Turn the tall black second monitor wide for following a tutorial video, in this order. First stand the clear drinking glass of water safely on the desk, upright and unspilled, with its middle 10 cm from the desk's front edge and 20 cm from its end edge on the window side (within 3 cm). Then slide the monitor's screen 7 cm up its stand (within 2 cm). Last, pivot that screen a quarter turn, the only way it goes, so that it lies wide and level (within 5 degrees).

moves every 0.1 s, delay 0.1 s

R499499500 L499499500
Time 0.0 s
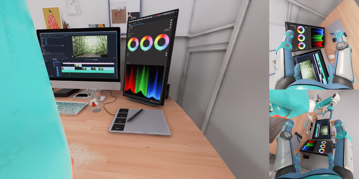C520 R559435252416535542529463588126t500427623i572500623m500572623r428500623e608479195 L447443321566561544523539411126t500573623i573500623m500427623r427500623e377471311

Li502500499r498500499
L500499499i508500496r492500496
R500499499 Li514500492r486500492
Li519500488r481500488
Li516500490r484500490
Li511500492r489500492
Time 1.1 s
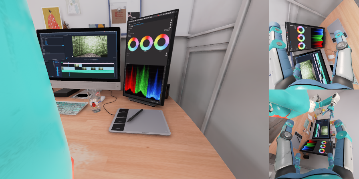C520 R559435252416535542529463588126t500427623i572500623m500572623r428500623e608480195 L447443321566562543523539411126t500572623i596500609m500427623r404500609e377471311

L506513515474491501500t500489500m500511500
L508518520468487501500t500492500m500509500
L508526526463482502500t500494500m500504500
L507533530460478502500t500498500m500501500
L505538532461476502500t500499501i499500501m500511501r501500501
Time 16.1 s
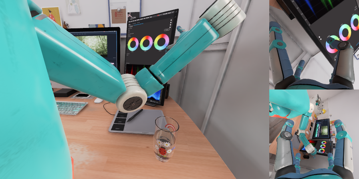C520 R559435252416535542529463588126t500427623i572500623m500572623r428500623e608479195 L547494367503525597400506502088t500551623i596500609m500449623r406500610e491528314

hold
hold
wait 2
L498499499
hold
hold
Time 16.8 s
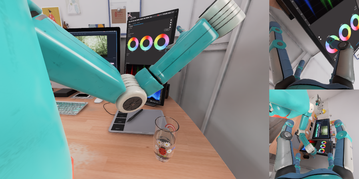C520 R559435252416535542529463588126t500427623i572500623m500572623r428500623e608479195 L547494367503524597400506502088t500551623i596500609m500449623r406500610e491528314

hold
L501493508500497500500t500496500m500505500
L502488517500494501500
L502485524500492502500
L501484527500491502500t500497500m500505500
L498484529500491502500m500505500
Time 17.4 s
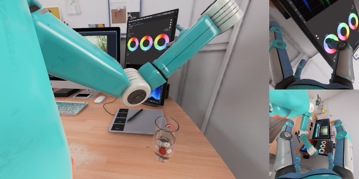C520 R559435252416535542529463588126t500427623i572500623m500572623r428500623e608479195 L548491373495525597400504494080t500547623i596500609m500453623r406500610e494523317

L495486528500492502500t500496500m500505500
L492490524499493502500t500495500m500505500
L491494519499495501500t500495500m500505500
L491497513500497500500t500495500m500505500
L493498508t500495500m500505500r498500498
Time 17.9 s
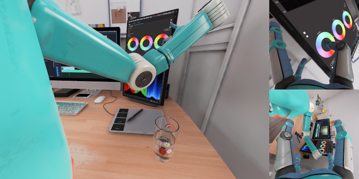C520 R559435252416535542529463588126t500427623i572500623m500572623r428500623e608479195 L545485388481525595402501480068t500541623i596500609m500460623r406500610e498513322

L495498504500499501500t500495500m500505500
L498498500t500495500m500505500
L499498499500500500500t500495500m500506500
Lt500495500m500506500
Lt500495500m500506500
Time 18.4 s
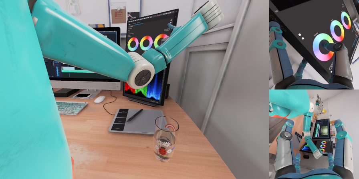C520 R559435252416535542529463588126t500427623i572500623m500572623r428500623e608479195 L543485390479525594402500478053t500534623i596500609m500467623r406500610e497512323

Lt500495500m500506500
Lt500495500m500506500
Lt500495500m500506500
Lt500495500m500506500
Lt500495500m500501499
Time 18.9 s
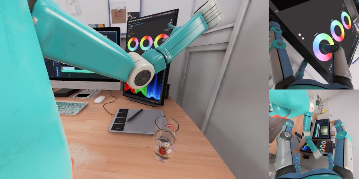C520 R559435252416535542529463588126t500427623i572500623m500572623r428500623e608479195 L543485390479525595402500478038t500526623i596500609m500475624r406500610e497512323

Lt500495500m500500499
Lt500495500
Lt500495500
Lt500495500
Lt500495500
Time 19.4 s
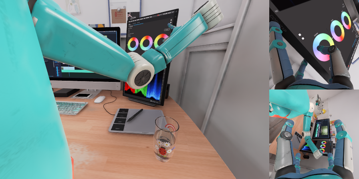C520 R559435252416535542529463588126t500427623i572500623m500572623r428500623e608479195 L543485390479525594402500478030t500518623i596500609m500475623r405500610e497512323

Lt500495500
Lt500495500
Lt500495500
Lt500496498m500507498
Lt500488492i496500503m500522490r501500500
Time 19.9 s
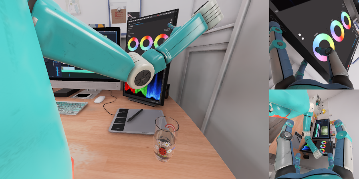C520 R559435252416535542529463588126t500427623i572500623m500572623r428500623e608479195 L543485390479525594402500478024t500512624i596500609m500474623r405500610e497512323

Lt500480485i495500504m500533480r503500503
L500494499t500478484i495500504m500535477r506500504
L500489499t500480486i495500504m500535477r506500505
L500481499t500482488i495500504
L500472499t500484489i494500504
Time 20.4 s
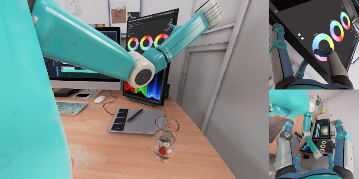C520 R559435252416535542529463588126t500427623i572500623m500572623r428500623e608479195 L543484390477526594403499477016t500507620i591500613m500477623r407500612e497511323

L500465499t500482487i494500504m500534477r506500505
L500463499r507500505
L500461499i494500504
L500463499
L500469499t500483488r505500504
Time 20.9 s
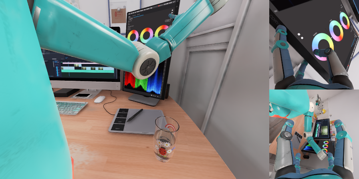C520 R559435252416535542529463588126t500427623i572500623m500572623r428500623e608479195 L543472390477526594403499476015t500506619i587500616m500477623r408500612e500503325

L500476499
L500483499
Li494500503r507500505
hold
hold
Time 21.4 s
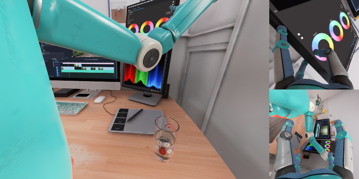C520 R559435252416535542529463588126t500427623i572500623m500572623r428500623e608479195 L543465390477525594403499476015t500506619i587500616m500477623r408500613e502499325

L503500496503503502500
L506508493506504507500r505500504
L509517490507505511500t500485489r505500504
L512524487509506514500t500486490m500535476r506500504
L511527487510507516500
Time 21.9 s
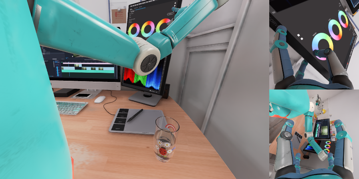C520 R559435252416535542529463588126t500427623i572500623m500572623r428500623e608479195 L544468388476517596403491477014t500504618i587500616m500476624r410500614e501503325

L509528488509507516500
L507528490509506516500
L506529491510506516500
L504530492509506516500
L502530493509507516500
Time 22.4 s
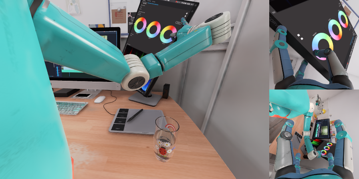C520 R559435252416535542529463588126t500427623i572500623m500572623r428500623e608479195 L547481383481493598408467480014t500504618i587500615m500477624r411500615e493516325

L500530494509507517500
L498530495509506517500
L496530497509506517500
L494531498509506517500
L492530499509506517500
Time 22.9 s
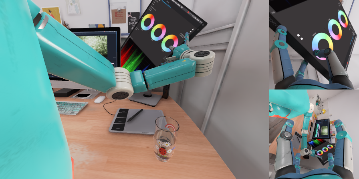C520 R559435252416535542529463588126t500427623i572500623m500572623r428500623e608479195 L546495381492472596419445478014t500504618i587500615m500477624r411500615e481526327

L490530501508506518500
L489529502508506518500e464508509
L487529503509506518500e464505510
L485528505509505518500t500487491m500536475r506500504e464504509
L484527506508505519500e463502509
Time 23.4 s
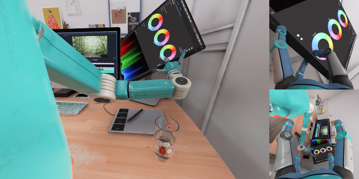C520 R559435252416535542529463588126t500427623i572500623m500572623r428500623e608479195 L542509381509456589436429471014t500504618i587500615m500477624r412500615e465531330

L482525507508505519500e463498509
L481523508508505518500e465496509
L482520509507504516500e469494509
L483517509505503515500e473494508
L486513508504503513500e477494506
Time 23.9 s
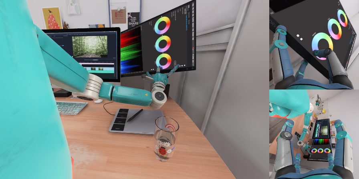C520 R559435252416535542529463588126t500427623i572500623m500572623r428500623e608480195 L534519383528447580455419462014t500504618i587500615m500476624r412500615e449530334

L489510507503502510500e482494505
L493506505501501507500e489495504
Lt500488492e493497502
hold
hold
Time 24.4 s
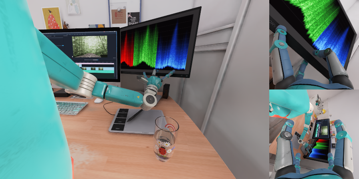C520 R559435252416535542529463588126t500427623i572500623m500572623r428500623e608479195 L530523385536445576463417458014t500504618i587500615m500476624r412500615e443528336

L498502500499500502500t500491495i496500502m500529483r504500503
L499499499500500500500t500497498i499500501m500511496r501500501
L500498499t500501500i501500500m500499500r501500500
Lt500503500m500498500
L499498499t500504500i499500500m500498499r502500501
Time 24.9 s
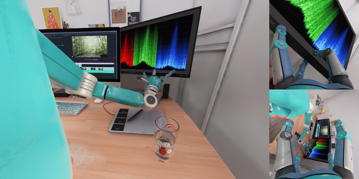C520 R559435252416535542529463588126t500427623i572500623m500572623r428500623e608479195 L530523385535444575462418457015t500504618i588500615m500475624r412500616e444529335

Lt500505500i501500499m500497499r503500502
Lt500520504i503500498m500490499r496500497
Lt500525504i507500495m500481498r491500493
Lt500533504m500474498r490500492
Lt500533502i504500496m500474499
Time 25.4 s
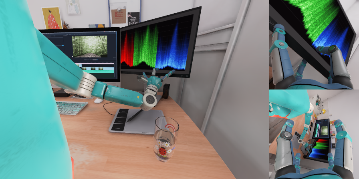C520 R559435252416535542529463588126t500427623i572500623m500572623r428500623e608479195 L530523384536445575463417458044t500522621i591500613m500464624r412500616e443528336

Lt500532501i503500498m500474500
L499498498t500530500m500479500r496500497
L494500493t500521499m500487500
L488501488t500510499m500495500
L480501481r499500499
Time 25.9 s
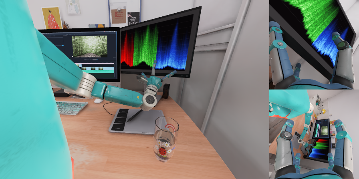C520 R559435252416535542529463588126t500427623i572500623m500572623r428500623e608479195 L529523383536445576463417458126t500570624i596500609m500428623r405500609e442529335

L474501475e476500498
L472499473
L473496474
L477495479
L482495484
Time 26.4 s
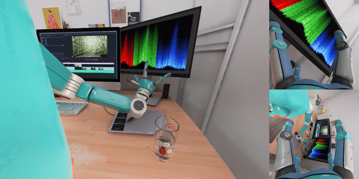C520 R559435252416535542529463588126t500427623i572500623m500572623r428500623e608479195 L516523371536446576463417458126t500572623i596500609m500427623r404500608e429529334

L490496491
hold
L499498500
hold
hold
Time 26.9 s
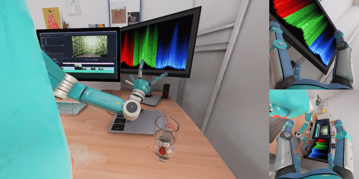C520 R559435252416535542529463588126t500427623i572500623m500572623r428500623e608479195 L512522366536445576463417458126t500572623i596500609m500427623r404500608e424528333

hold
hold
hold
hold
hold
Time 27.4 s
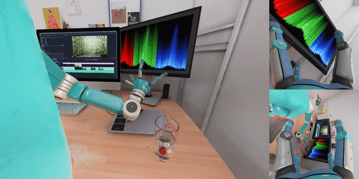C520 R559435252416535542529463588126t500427623i572500623m500572623r428500623e608479195 L512522366536445576463417458126t500572623i596500609m500427623r404500608e424528333

done
